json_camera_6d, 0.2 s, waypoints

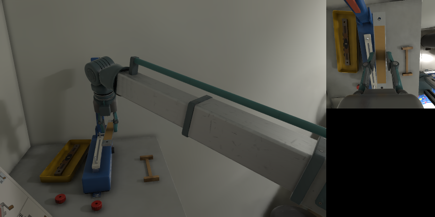R -191 66 829, -4 78 62, 99 -5 12, 29. Base. Camera 458, -1 -95 -30
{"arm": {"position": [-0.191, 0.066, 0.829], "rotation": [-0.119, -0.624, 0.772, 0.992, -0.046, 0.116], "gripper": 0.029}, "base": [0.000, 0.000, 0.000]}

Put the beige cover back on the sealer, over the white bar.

{"arm": {"position": [-0.221, 0.084, 0.794], "rotation": [-0.167, -0.622, 0.765, 0.984, -0.061, 0.165], "gripper": 0.018}, "base": [0.000, 0.000, 0.000]}
